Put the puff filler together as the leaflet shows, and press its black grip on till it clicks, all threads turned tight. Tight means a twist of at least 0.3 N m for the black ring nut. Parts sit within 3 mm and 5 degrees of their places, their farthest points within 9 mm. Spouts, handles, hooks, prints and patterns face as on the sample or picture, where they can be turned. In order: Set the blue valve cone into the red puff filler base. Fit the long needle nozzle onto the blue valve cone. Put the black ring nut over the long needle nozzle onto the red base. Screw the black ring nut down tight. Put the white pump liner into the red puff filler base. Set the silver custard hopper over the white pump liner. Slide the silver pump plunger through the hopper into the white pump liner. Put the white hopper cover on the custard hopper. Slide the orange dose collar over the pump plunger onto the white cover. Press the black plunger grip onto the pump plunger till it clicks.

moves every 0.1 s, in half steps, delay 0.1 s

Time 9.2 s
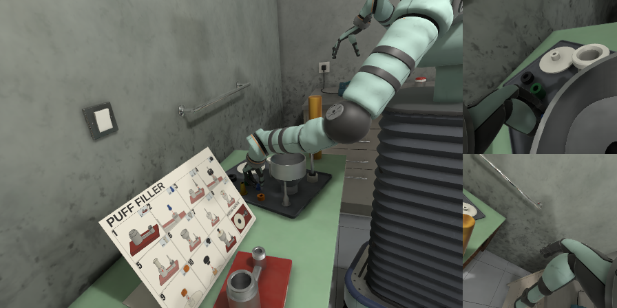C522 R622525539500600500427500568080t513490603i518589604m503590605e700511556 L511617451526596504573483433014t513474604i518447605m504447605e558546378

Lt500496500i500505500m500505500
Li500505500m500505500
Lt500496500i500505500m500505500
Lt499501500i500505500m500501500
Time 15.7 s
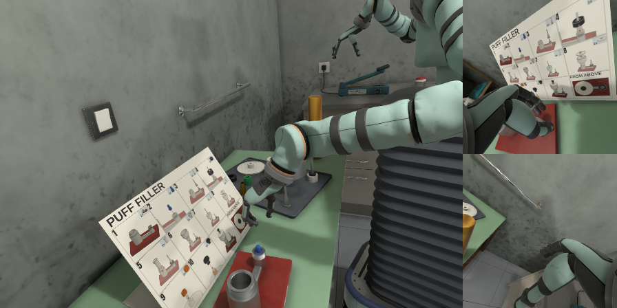C522 R622525538500600500427500568080t513490603i518589604m503590605e699511556 L509594374507598518597489523024t513479605i518442605m504442605e586526330

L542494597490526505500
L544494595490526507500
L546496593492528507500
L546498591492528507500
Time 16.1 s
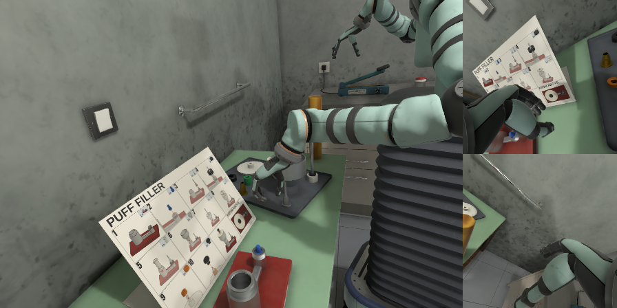C522 R622525538500600500427500568080t513490603i518589604m503590605e699511556 L517593395505600508600494504025t513479605i518442605m504442605e585533335

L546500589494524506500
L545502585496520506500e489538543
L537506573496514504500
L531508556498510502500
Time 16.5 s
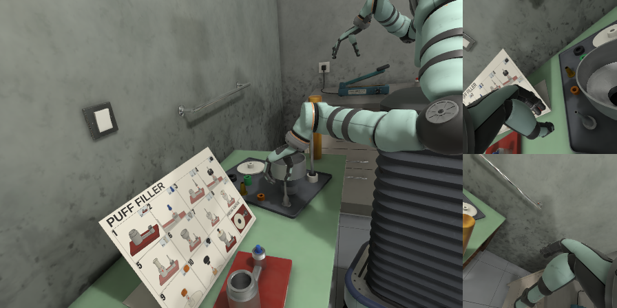C522 R622525539500600500427500568080t513490603i518589604m503590605e699511556 L527594414501600501599499486025t513479605i518442605m504442605e583541344

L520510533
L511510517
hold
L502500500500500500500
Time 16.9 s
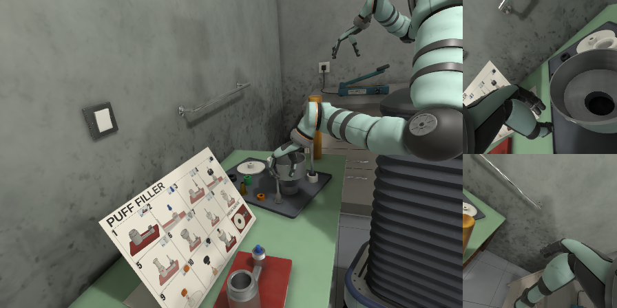C522 R622525539500600500427500568080t513490603i518589604m503590605e699511556 L531596423500600500598500482025t513479605i518442605m504442605e583547350

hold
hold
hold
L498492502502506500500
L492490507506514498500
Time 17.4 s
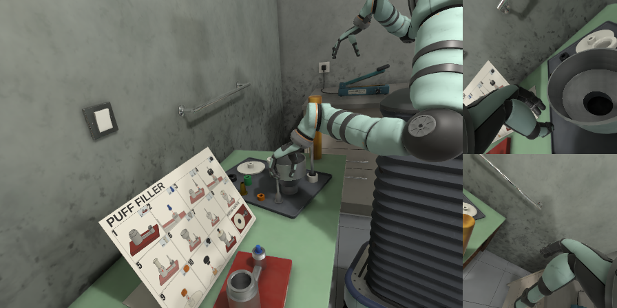C522 R622525539500600500427500568080t513490603i518589604m503590605e699511556 L531596423500600500598500482025t513479605i518442605m504442605e583547350

L487490509508522499500
L485492511510528497500
L485492511512530497500
L487492509512528497500
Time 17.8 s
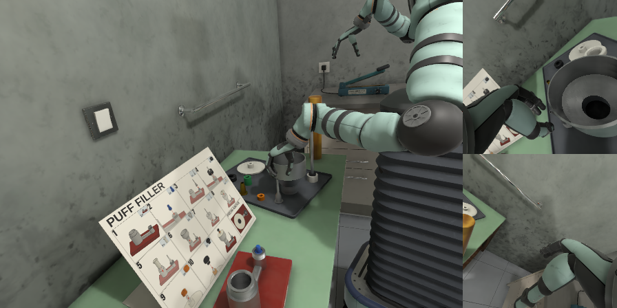C522 R622525539500600500427500568080t513490603i518589604m503590605e699511556 L529595426502600505594500467025t513479605i518442605m504442605e578542347

L489494509508524497500
L493498510506520496500
L500504506504512496500
L502508502
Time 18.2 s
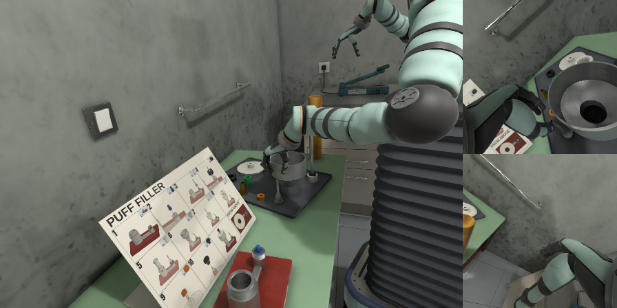C522 R622525538500600500427500568080t513490603i518589604m503590605e699511556 L526595428506599511586500450025t513479605i518442605m504442605e571535345

L502506500502502500500
hold
hold
hold
